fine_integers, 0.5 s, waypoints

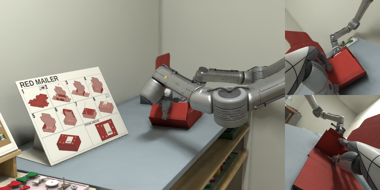R 611 -192 747, 6 55 -83, 9 83 55, 59, tips 26 88 116, 39 158 99, 6 170 106, -25 160 100. L 628 146 841, 0 -49 -87, -2 87 -49, 23, tips 15 -24 122, 17 -79 124, 7 -47 80, -11 -44 71. Camera 222 1728 1259, 30 -93 -21, -95 -31 0
61148,-19176,74747,1559,29700,8907,5941,2641,8841,11592,3884,15847,9936,606,16958,10563,-2499,16043,10003,62752,14558,84110,308,-30366,7952,2332,1524,-2372,12247,1666,-7927,12384,700,-4719,8035,-1071,-4380,7094

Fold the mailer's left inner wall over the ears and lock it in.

60978,-19258,73638,1522,29985,8331,5753,2655,8859,11589,4344,15351,10296,570,16958,10463,-2877,15105,10962,62823,8087,83409,338,-30375,7966,2277,1500,-2324,12186,1666,-7827,12384,701,-4721,8045,-1074,-4392,7067
